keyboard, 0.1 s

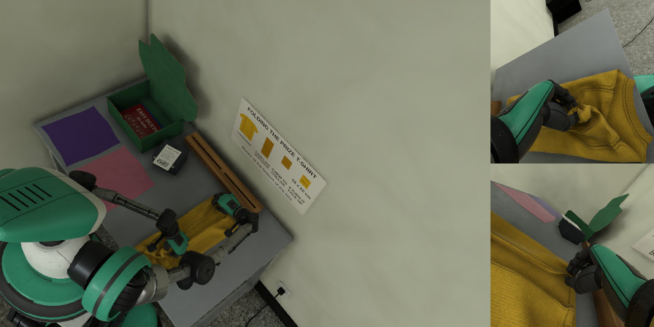R 173 1510 766, -30 89 34, -60 -45 67, 8, tips 15 35 124, 21 58 125, 4 59 125, -13 58 122, -28 60 109. L -4 1496 547, -30 94 15, -84 -34 43, 9, tips 15 -35 124, 21 -59 125, 4 -59 125, -13 -60 121, -28 -61 109. Base. Camera 1534, 16 82 54, 98 -19 0

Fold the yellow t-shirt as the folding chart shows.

R> z7 index 0 2 0 middle 0 2 0 ring 0 2 0 little -1 3 0 L> d1 s1 z9 thumb 0 2 -1 index 0 -3 0 middle 0 -3 -1 ring 0 -2 0 little 0 -3 0
